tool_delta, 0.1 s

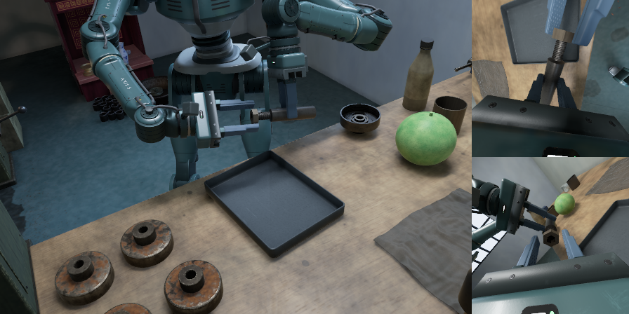R -6 448 734, 97 12 20, 12 51 -85, 46. L 77 454 753, 4 93 -37, -25 37 90, 27. Camera 1445, -5 60 80, 100 8 0

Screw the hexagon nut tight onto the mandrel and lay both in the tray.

R499500499499500438500 L500500498500500500473
